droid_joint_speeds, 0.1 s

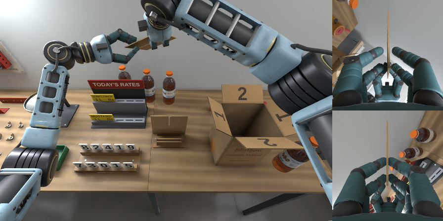R joints 97 10 -71 79 -131 82 47, 635 34 411, 77 13 -62, -58 -25 -77, 0, tips 19 -7 131, 19 7 131, -19 7 130, -19 -7 129. L joints 45 22 -10 84 -91 63 -6, 648 117 372, 50 -86 -9, 58 26 77, 14, tips 19 15 131, 19 -15 131, -19 -15 131, -19 15 131. Torso joints 760. Base. Head 0 48. Camera 134 1 608, 67 0 -75, 0 -100 0

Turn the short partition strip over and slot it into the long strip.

[-0.01, 0.00, -0.01, 0.02, -0.01, 0.01, 0.02, 1.00, 0.000, 0.000, 0.000, 0.000, 0.000, 0.000, 0.000, 0.000, 0.000, 0.000, 0.000, 0.000, -0.16, 0.16, 0.17, 0.19, 0.11, 0.12, 0.02, 0.82, 0.000, 0.022, 0.000, 0.000, -0.022, 0.000, 0.000, -0.021, 0.000, 0.000, 0.024, 0.000, 0.003, 0.000, 0.000, 0.00, 0.00, 0.00]
